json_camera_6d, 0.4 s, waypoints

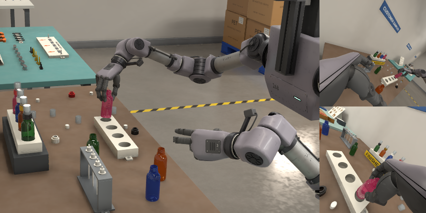R -201 -34 1976, -11 98 14, -60 5 -80, 34, tips 16 22 124, 23 71 125, 5 71 125, -12 43 56, -28 41 51. L 106 77 1353, -11 -1 99, 99 1 11, 96, tips 15 12 123, 26 -105 124, 5 -106 125, -11 -40 66, -27 -38 60. Base. Camera 787, 5 -94 -35
{"right": {"position": [-0.201, -0.034, 1.976], "rotation": [0.796, 0.170, -0.581, -0.596, 0.046, -0.802], "gripper": 0.034, "thumb": [0.016, 0.022, 0.124], "index": [0.023, 0.071, 0.125], "middle": [0.005, 0.071, 0.125], "ring": [-0.012, 0.043, 0.056], "little": [-0.028, 0.041, 0.051]}, "left": {"position": [0.106, 0.077, 1.353], "rotation": [0.014, -1.000, -0.010, 0.994, 0.012, 0.113], "gripper": 0.096, "thumb": [0.015, 0.012, 0.123], "index": [0.026, -0.105, 0.124], "middle": [0.005, -0.106, 0.125], "ring": [-0.011, -0.040, 0.066], "little": [-0.027, -0.038, 0.060]}, "base": [0.000, 0.000, 0.000]}

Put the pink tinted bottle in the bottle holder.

{"right": {"position": [-0.201, -0.022, 1.984], "rotation": [0.796, 0.170, -0.581, -0.596, 0.044, -0.802], "gripper": 0.019, "thumb": [0.017, 0.036, 0.121], "index": [0.022, 0.064, 0.124], "middle": [0.005, 0.064, 0.123], "ring": [-0.012, 0.043, 0.056], "little": [-0.028, 0.041, 0.051]}, "left": {"position": [0.107, 0.077, 1.353], "rotation": [0.013, -1.000, -0.010, 0.994, 0.012, 0.113], "gripper": 0.096, "thumb": [0.015, 0.012, 0.123], "index": [0.026, -0.105, 0.124], "middle": [0.005, -0.106, 0.125], "ring": [-0.011, -0.040, 0.066], "little": [-0.027, -0.038, 0.060]}, "base": [0.000, 0.000, 0.000]}
